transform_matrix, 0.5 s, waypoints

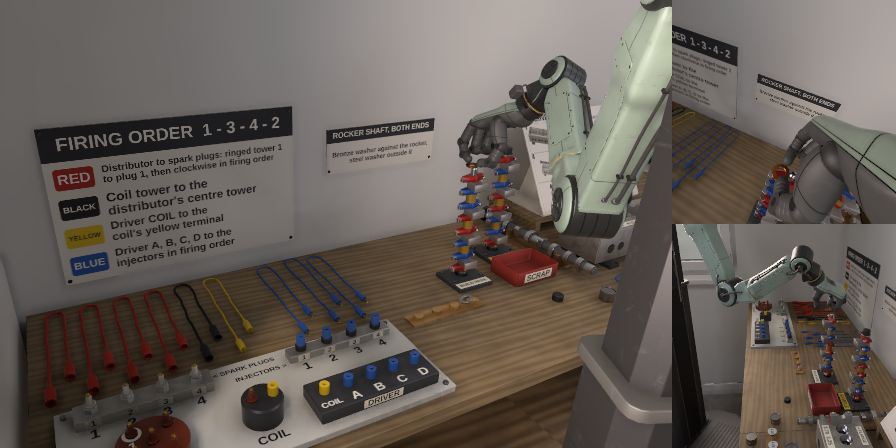R 627 43 1107, -14 30 -94, 91 41 0, 10, tips 23 35 129, 24 75 131, 8 54 76, -13 52 67. Base. Camera -559 438 1501, 91 -6 -41, -6 -100 2
matrix: -0.384 0.913 -0.136 0.627 0.862 0.408 0.300 0.043 0.329 -0.002 -0.944 1.107; gripper: 0.010; thumb: 0.023 0.035 0.129; index: 0.024 0.075 0.131; middle: 0.008 0.054 0.076; ring: -0.013 0.052 0.067
base: 0.000 0.000 0.000

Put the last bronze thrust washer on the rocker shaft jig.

matrix: -0.386 0.912 -0.137 0.646 0.858 0.410 0.309 0.032 0.338 0.001 -0.941 1.106; gripper: 0.000; thumb: 0.023 0.040 0.127; index: 0.025 0.070 0.129; middle: 0.008 0.053 0.077; ring: -0.013 0.051 0.068
